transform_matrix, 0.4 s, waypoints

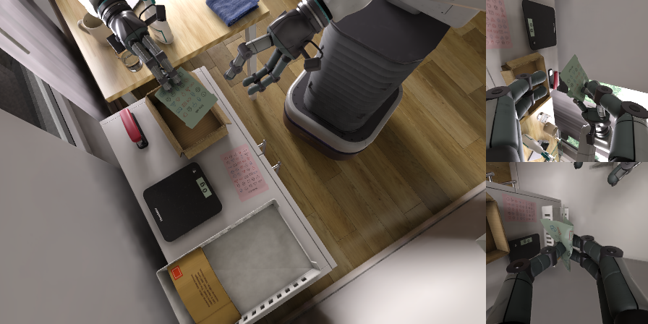R 675 -245 264, 19 90 -39, 9 39 92, 1, tips 0 -10 144, 12 7 147, -12 7 147. L 590 -125 279, 79 -35 -50, 45 -23 86, 56, tips 0 37 146, 12 -36 146, -12 -36 146. Camera 808 77 731, -19 -21 -96, -62 79 -5
right matrix: -0.977 0.085 0.195 0.675 0.212 0.385 0.898 -0.245 0.002 0.919 -0.394 0.264; gripper: 0.001; thumb: 0.000 -0.010 0.144; index: 0.012 0.007 0.147; middle: -0.012 0.007 0.147
left matrix: 0.418 0.448 0.790 0.590 0.908 -0.233 -0.348 -0.125 0.028 0.863 -0.504 0.279; gripper: 0.056; thumb: 0.000 0.037 0.146; index: 0.012 -0.036 0.146; middle: -0.012 -0.036 0.146

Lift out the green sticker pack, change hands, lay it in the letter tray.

right matrix: -0.977 0.079 0.197 0.676 0.212 0.347 0.914 -0.241 0.003 0.935 -0.355 0.269; gripper: 0.000; thumb: 0.000 -0.004 0.142; index: 0.012 0.002 0.144; middle: -0.012 0.001 0.144
left matrix: 0.378 0.435 0.817 0.590 0.926 -0.178 -0.333 -0.135 0.001 0.883 -0.470 0.277
